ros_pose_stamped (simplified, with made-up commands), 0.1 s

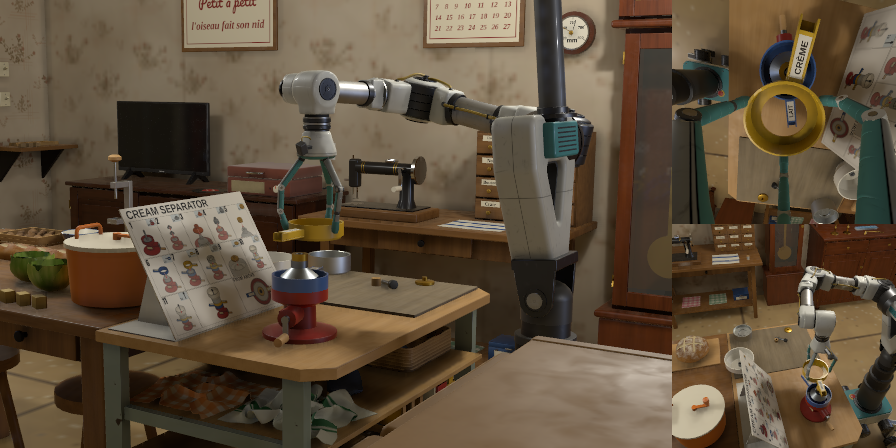R 490 92 228, 0 0 -100, 95 -32 0, 113, tips 0 -63 199, 55 32 200, -54 31 199. Base. Camera -628 1770 526, 53 -83 -14, -84 -54 1
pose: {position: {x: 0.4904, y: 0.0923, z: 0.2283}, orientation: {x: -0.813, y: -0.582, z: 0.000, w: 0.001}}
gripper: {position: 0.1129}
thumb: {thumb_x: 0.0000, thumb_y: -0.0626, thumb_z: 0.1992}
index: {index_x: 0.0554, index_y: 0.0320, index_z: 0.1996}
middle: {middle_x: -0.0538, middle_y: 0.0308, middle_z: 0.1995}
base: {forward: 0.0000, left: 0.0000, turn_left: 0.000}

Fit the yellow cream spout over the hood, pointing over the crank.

pose: {position: {x: 0.4885, y: 0.1209, z: 0.2278}, orientation: {x: -0.748, y: -0.664, z: -0.002, w: 0.001}}
gripper: {position: 0.0979}
thumb: {thumb_x: 0.0000, thumb_y: -0.0461, thumb_z: 0.1992}
index: {index_x: 0.0343, index_y: 0.0184, index_z: 0.1994}
middle: {middle_x: -0.0344, middle_y: 0.0184, middle_z: 0.1985}
base: {forward: 0.0000, left: 0.0001, turn_left: 0.000}
